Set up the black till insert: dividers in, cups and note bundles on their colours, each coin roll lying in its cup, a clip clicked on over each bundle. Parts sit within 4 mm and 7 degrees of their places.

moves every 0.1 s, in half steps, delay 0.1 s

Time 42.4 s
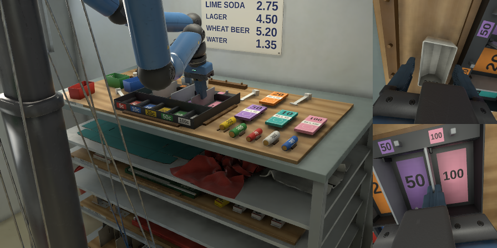C523 R509618586510599514580500440003e477569503 L503617642500600500441500419078e441538595

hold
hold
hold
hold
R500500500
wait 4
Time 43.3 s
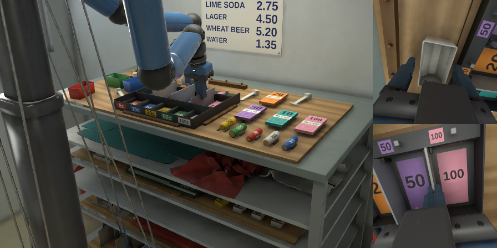C523 R509618586510599514580500440003e477569503 L503617642500600500441500419078e441538595

hold
hold
hold
R500500500500500500517 L500498500500500500476
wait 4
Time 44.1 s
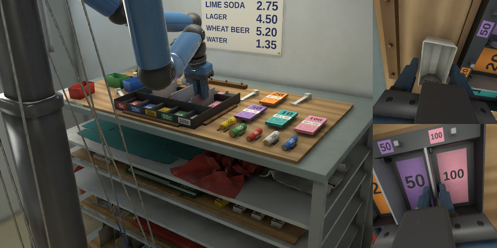C523 R509618586510599514580500440020e477569503 L503617642500600500441500419059e441538595

hold
R500492500 L500494500
R500468500 L500468500500500500496
R508446496 L501440496
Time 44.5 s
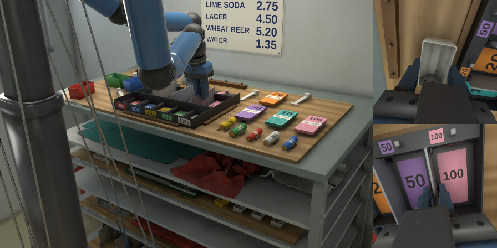C523 R509616586510599514580500440020e477569503 L503616642500600500441500419057e441538595

R532442481497504500500 L499420482
R559452465496506502540 L498420466500498500500
R580474455496506505500 L499448462500486500500
R590494451495508504500 L499478459499472502500
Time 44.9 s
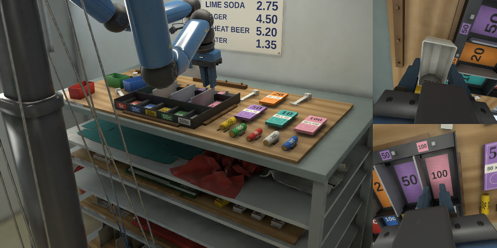C523 R521605580509599512578501437030e481569505 L502599637501600501445501417057e437545590

R593500450495508504500 L500494447499464502500
R592502452494508505500 L500500437500464500500
R590502451494508505500 L499500432500464500500
R590500451495508504500 L499500429500464500500
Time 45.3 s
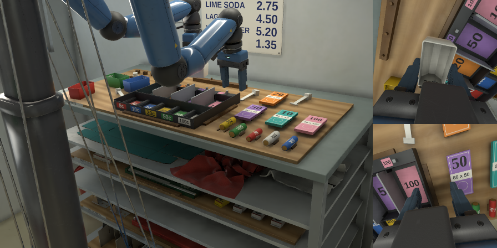C523 R539605570506600507574501433060e486568505 L502599626500600501466501406057e435549584

R590500448495508504500 L497500428498464499500
R592500449495508504500 L497500428497464500500
R590500451493508502500 L499500429499464502500
R589500452493506502500 L499502429500464500500
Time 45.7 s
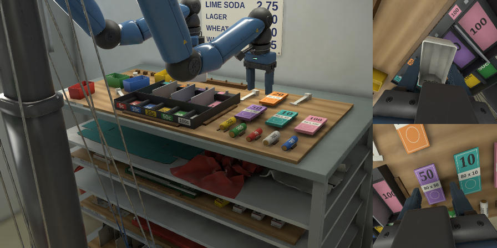C523 R561605558502600503570501428060e498564508 L502599608500600500497500400057e431556574

R577500458496506502500 L499500429500464500500
R560498468496506502500 L497500428500464500500
R537498478 L499500426498464499500
R520498487 L497500428498464499500
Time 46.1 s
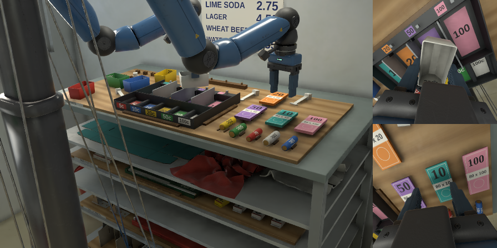C523 R574605551500600500567500426060e506561509 L502599594500600501521501402057e429559568

R508500496 L497500428499464502500
R503498500500502500500 L499500429499464502500
L499500429500464500500
R500500500500500500500 L499500429498464499500
